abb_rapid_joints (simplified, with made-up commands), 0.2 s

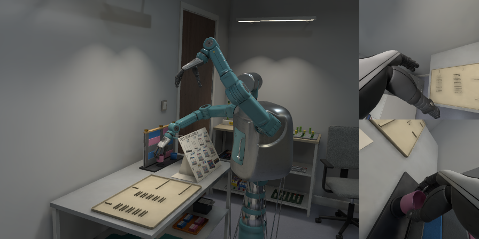R joints 79 61 -97 83 87 -30 -23, 560 -359 79, 14 -15 -98, 75 66 0, 42, tips 15 20 125, 24 77 125, 3 78 124. L joints 132 26 -64 70 80 -114 42, 478 184 624, 0 0 -100, -100 0 0, 96, tips 15 12 123, 21 -106 124, 4 -106 125. Torso joints 349. Base. Camera 757 1778 750, -15 -97 -18, -99 14 4
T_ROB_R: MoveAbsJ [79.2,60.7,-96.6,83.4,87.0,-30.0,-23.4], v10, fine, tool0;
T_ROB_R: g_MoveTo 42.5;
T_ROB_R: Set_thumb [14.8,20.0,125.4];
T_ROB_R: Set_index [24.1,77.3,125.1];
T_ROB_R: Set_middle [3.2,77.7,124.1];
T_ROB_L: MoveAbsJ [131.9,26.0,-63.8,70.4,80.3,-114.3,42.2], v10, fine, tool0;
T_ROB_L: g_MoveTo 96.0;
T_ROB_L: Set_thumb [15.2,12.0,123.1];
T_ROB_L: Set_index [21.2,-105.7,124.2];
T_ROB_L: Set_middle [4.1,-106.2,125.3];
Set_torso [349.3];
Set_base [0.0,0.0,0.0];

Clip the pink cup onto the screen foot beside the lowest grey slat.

T_ROB_R: MoveAbsJ [79.4,59.7,-99.6,82.0,88.0,-27.1,-23.9], v80, fine, tool0;
T_ROB_R: g_MoveTo 28.1;
T_ROB_R: Set_thumb [14.7,31.9,123.2];
T_ROB_R: Set_index [23.4,72.2,124.5];
T_ROB_R: Set_middle [3.4,72.8,122.9];
Set_base [0.1,0.1,0.0];
